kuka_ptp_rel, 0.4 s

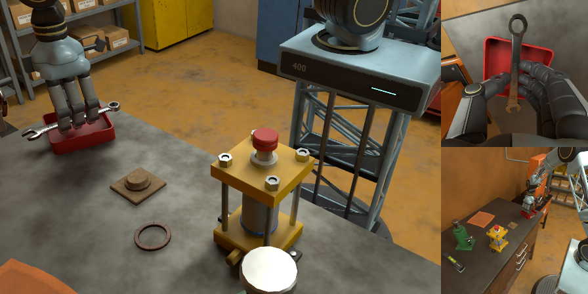R joints 31 33 -4 103 5 44 -112, 609 -363 944, 0 2 -100, 27 96 2, 12, tips 0 -19 175, 30 16 178, 0 16 178, -30 16 178. Torso joints 491. Base. Camera 1010 342 1398, -65 -49 -58, -61 79 0

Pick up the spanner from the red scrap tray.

PTP_REL {A1 -0.02, A2 -1.00, A3 -0.01, A4 -0.37, A5 -0.19, A6 1.38, A7 0.19}
GRIP(0.3)
